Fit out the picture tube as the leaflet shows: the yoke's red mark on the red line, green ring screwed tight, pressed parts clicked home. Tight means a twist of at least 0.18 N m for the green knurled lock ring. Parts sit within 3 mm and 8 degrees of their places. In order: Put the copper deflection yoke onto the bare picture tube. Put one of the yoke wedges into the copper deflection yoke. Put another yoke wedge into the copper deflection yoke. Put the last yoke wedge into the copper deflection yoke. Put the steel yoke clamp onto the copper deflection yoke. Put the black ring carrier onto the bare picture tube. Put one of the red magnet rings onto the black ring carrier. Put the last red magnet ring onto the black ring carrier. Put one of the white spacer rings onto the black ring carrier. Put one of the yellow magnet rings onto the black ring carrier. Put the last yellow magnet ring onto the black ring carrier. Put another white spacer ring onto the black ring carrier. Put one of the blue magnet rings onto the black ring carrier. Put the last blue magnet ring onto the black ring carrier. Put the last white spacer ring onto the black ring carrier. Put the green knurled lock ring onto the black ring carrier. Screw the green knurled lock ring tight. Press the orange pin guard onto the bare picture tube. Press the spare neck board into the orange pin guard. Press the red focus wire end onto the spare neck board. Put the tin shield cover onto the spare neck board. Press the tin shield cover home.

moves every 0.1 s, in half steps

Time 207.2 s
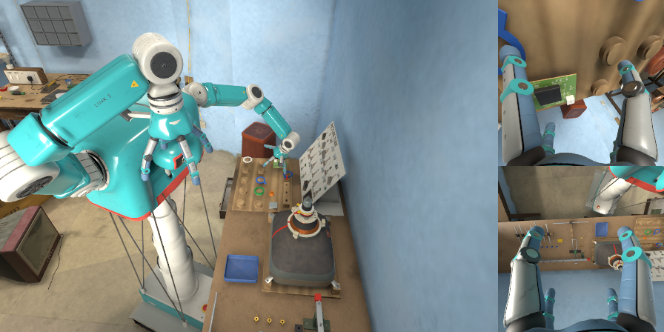C539 R469594372500600500581500559126t500427623i572500623m500572623r428500623e410574346 L538754576467586538424499435126t500572623i595500609m500427623r407500611e506657574

L473498499
L471498501
L473498499
L473498499
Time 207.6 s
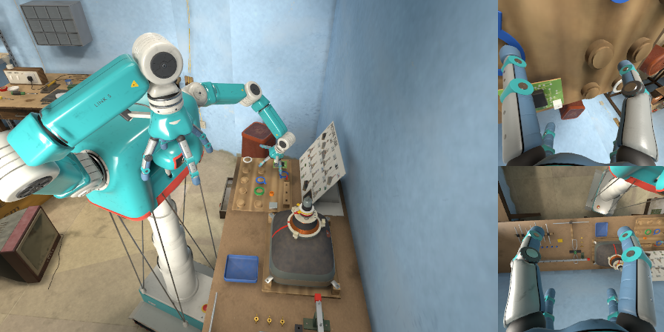C539 R469594372500600500581500559126t500427623i572500623m500572623r428500623e410574346 L532754576467586538424500435126t500572623i595500609m500427623r407500611e504655577

L475498500
L484498500
hold
hold
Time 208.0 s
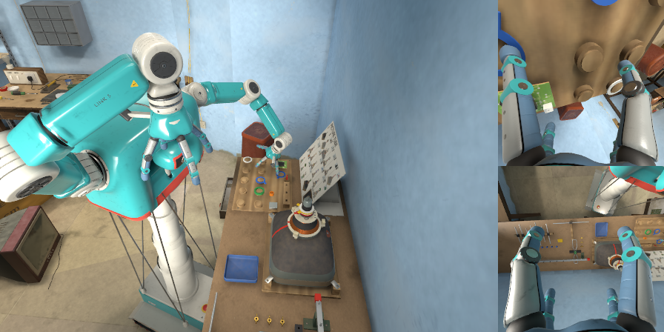C539 R469594372500600500581500559126t500427623i572500623m500572623r428500623e410574346 L529754576467586538424499435126t500572623i595500609m500427623r407500611e503654579

hold
L496496493
L493498483i502500498
L492498479
L491498475i501500499
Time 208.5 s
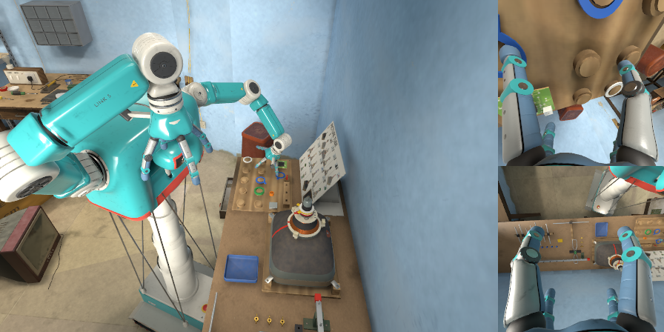C539 R469594372500600500581500559126t500427623i572500623m500572623r428500623e410574346 L528754573467586538424499435126t500572623i595500609m500427623r407500611e504654578

L491498473i502500498
L490498471
L489498472i501500499
L490498471i502500498
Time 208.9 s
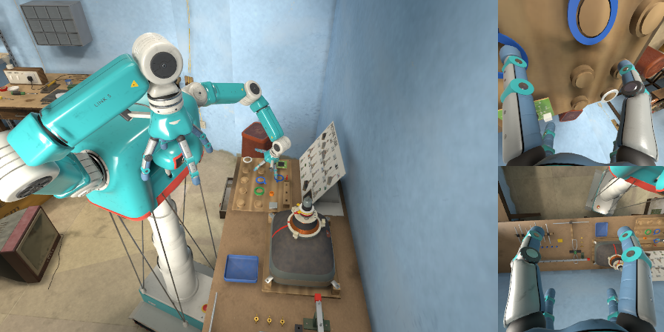C539 R469594372500600500581500559126t500427623i572500623m500572623r428500623e410574346 L526754567467586538424499435126t500572623i595500610m500427623r406500611e504655577

L490498470
L490498470
L490498471
L490498471
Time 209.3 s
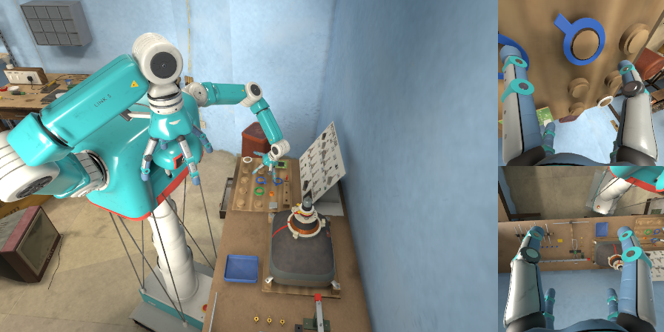C539 R469594372500600500581500559126t500427623i572500623m500572623r428500623e410574346 L524754560467586538424499435126t500572623i595500610m500427623r406500611e505656576

L490498471i503500497
L490498470
L490498470
L491498473i503500496
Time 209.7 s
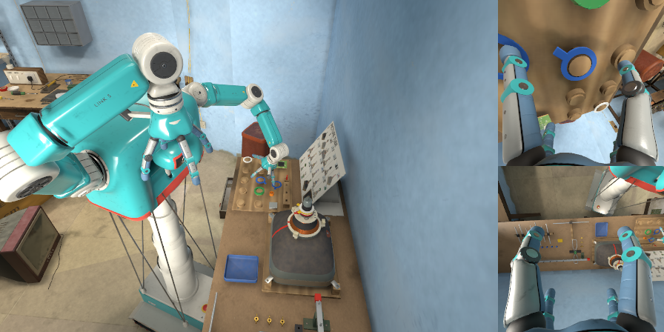C539 R469594372500600500581500559126t500427623i572500623m500572623r428500623e410574346 L522754553467586538424499435126t500572623i595500609m500427623r406500611e507657574

L496498485
L498498494i503500496
Li503500496
Li503500496
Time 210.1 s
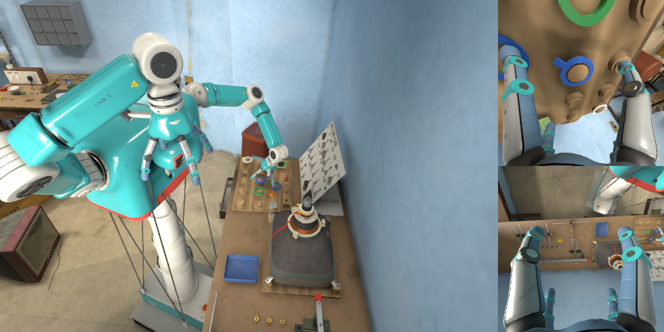C539 R469594372500600500581500559126t500427623i572500623m500572623r428500623e410574346 L521754551467586538424499435126t500572623i595500609m500427623r406500611e507658573

Li503500495
Li503500495
L499498502i504500495
Li504500495
Li504500494
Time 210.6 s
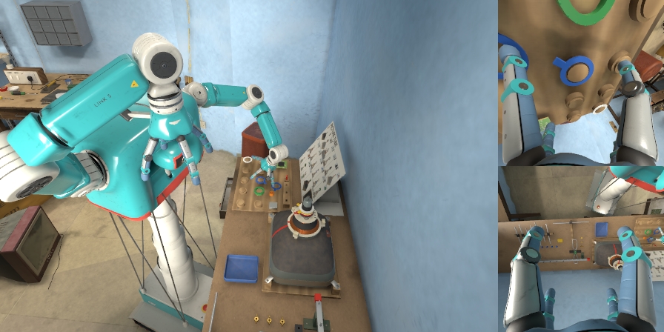C539 R469594372500600500581500559126t500427623i572500623m500572623r428500623e410574346 L521754551467586538424499435126t500572623i596500609m500427623r406500611e507658573

Li503500495r497500497
Li501500499
hold
L496498501
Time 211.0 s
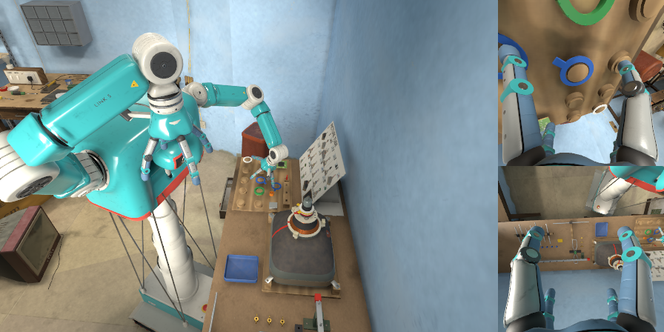C539 R469594372500600500581500559126t500427623i572500623m500572623r428500623e410574346 L521754551467586538424499435126t500572623i596500609m500427623r406500611e507658573

L493498504i498500502
L489498505i501500499
L489498505i499500501
L489498505
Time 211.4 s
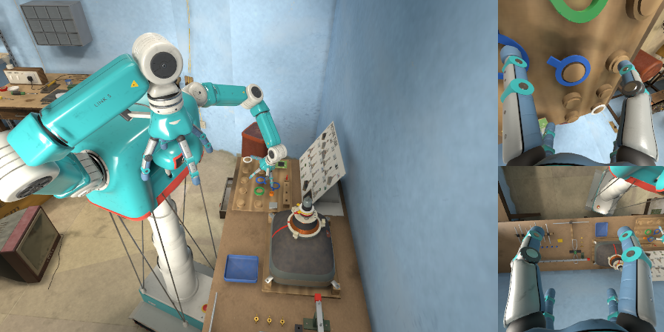C539 R469594372500600500581500559126t500427623i572500623m500572623r428500623e410574346 L520754552467586538424499435126t500572623i595500610m500427623r406500611e506657574

L489498507
L493490504i500500499
L500478500
L507466494496504501500t500491500i502500497m500508500r497500498
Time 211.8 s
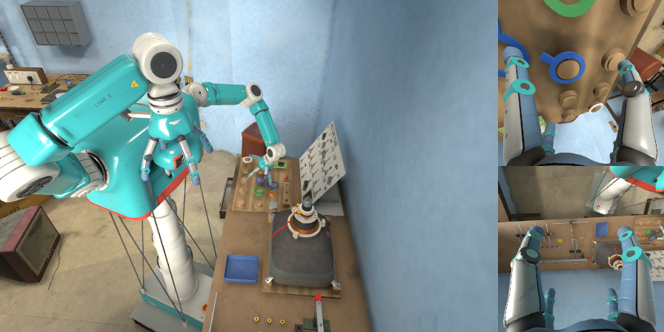C539 R469594372500600500581500559126t500427623i572500623m500572623r428500623e410574346 L519752553467586538424499435126t500572623i593500611m500427623r406500611e506656575

L509456487492510500500t500488500m500512500
L513464478484522500500t500489500i504500496
L519484464473536501500t500491499m500509499
L525498454467546500500t500493499m500510499
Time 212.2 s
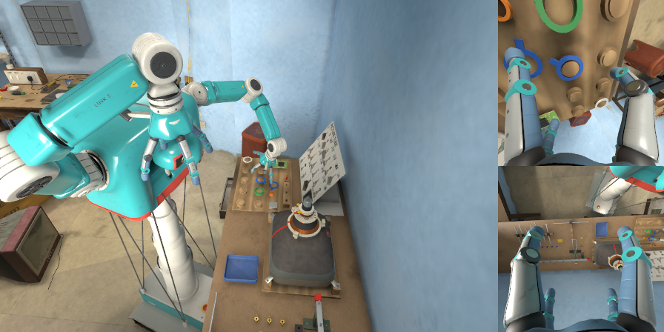C539 R469594372500600500581500559126t500427623i572500623m500572623r428500623e410574346 L522746547472591532414492450107t500560623i592500612m500440624r404500609e506651577

L529502453467550498500t500494500m500511500
L527502454468550496500t500495500m500511500
L525500454469550494500t500494500m500512499
L525502454471552491500t500493500m500512496
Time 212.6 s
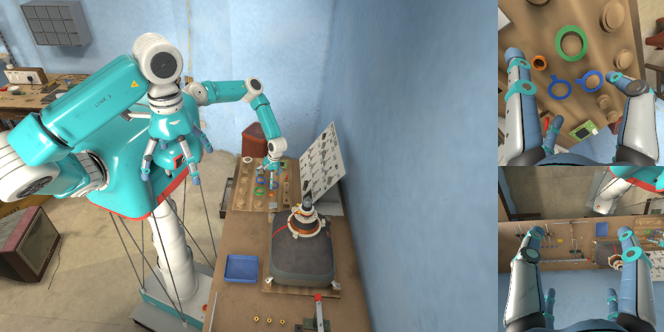C539 R469594372500600500581500559126t500427623i572500623m500572623r428500623e410574346 L528747537485597517402486489087t500552623i592500612m500452623r404500608e506651577

L524508458474552488500t500493500m500512493
L517516469477550490500t500492500m500514489
L508524481479548489500t500493498m500512491
L502522493485536490500t500492495m500511494
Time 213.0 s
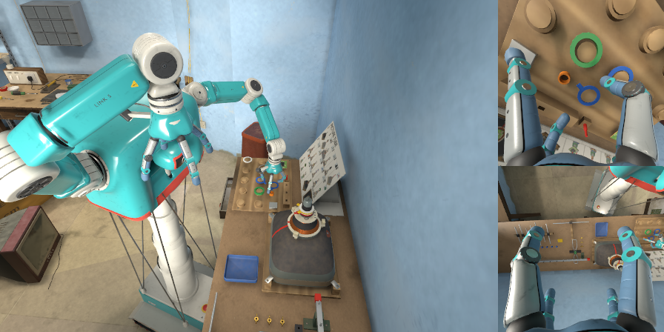C539 R469594372500600500581500559126t500427623i572500623m500572623r428500623e410574346 L533751529497600503404496528061t500543623i592500612m500469613r404500608e506652577

L500510500t500490492m500510498
Lt500488490m500512499
L500498500500500500500t500489493m500505500
Lt500491496m500505500
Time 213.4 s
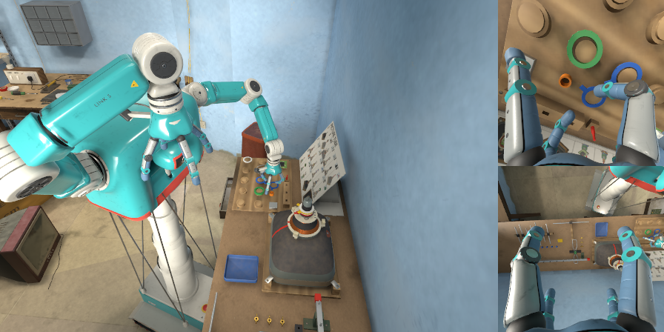C539 R469594372500600500581500559126t500427623i572500623m500572623r428500623e410574346 L533752529499600500407499535037t500530613i592500612m500480611r404500608e505653578

Lt500494498m500503500
Lt500495499
Lt500495500
Lt500493500
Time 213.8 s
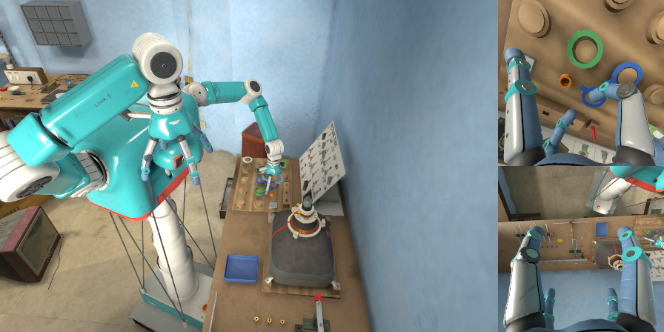C539 R469594372500600500581500559126t500427623i572500623m500572623r428500623e410574346 L533752529499600500406499535027t500523611i592500612m500482611r404500608e505653577

Lt500495500
L499504502t500500499m500501499
L501522504t500499499i503500498m500505498r502500502
L502536506t500500499i504500497m500501500r501500500
